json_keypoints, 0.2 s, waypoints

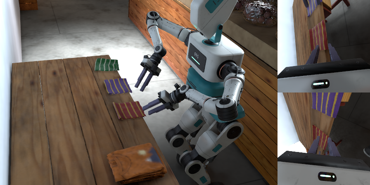R 442 -90 873, 61 41 -68, -74 -1 -67, 36. L 452 91 834, 64 -42 -64, -71 -1 -70, 40. Base. Camera 998 1445 1864, -29 -80 -53, -95 31 6
{"right": {"points": [369.7, -139.8, 954.2, 463.3, -89.8, 891.5, 421.6, -90.2, 854.0]}, "left": {"points": [374.5, 141.4, 910.9, 430.3, 90.7, 812.7, 473.0, 91.2, 855.2]}, "base": [0.0, 0.0, 0.000]}

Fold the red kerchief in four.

{"right": {"points": [369.6, -139.6, 954.1, 463.3, -89.7, 891.5, 421.6, -90.1, 853.9]}, "left": {"points": [375.2, 142.4, 895.0, 429.0, 91.4, 794.9, 476.4, 92.1, 842.6]}, "base": [0.1, 0.0, 0.000]}
